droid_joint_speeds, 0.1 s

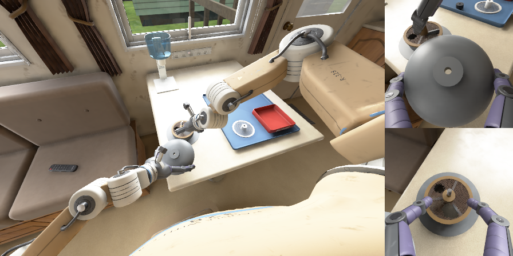R joints 99 26 -119 116 -46 -42 -118, 472 -142 809, 61 19 -77, 30 -95 0, 61, tips 0 -38 146, 0 40 147. L joints 27 15 -58 115 -33 -56 141, 352 -60 788, 45 -64 -62, -82 -57 0, 126, tips 0 79 143, 0 -79 143. Torso joints 417. Base. Head -22 51. Camera 100 -29 1280, 58 -23 -78, -37 -93 0

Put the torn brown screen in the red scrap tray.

[-0.14, -0.05, -0.03, -0.24, 0.22, 0.02, -0.24, 0.66, 0.000, 0.058, 0.000, 0.000, -0.035, 0.000, 0.00, 0.00, 0.00, 0.00, 0.00, 0.00, 0.00, 0.00, 0.000, 0.000, 0.000, 0.000, 0.000, 0.000, 0.000, 0.000, 0.000, 0.00, 0.00, 0.00]
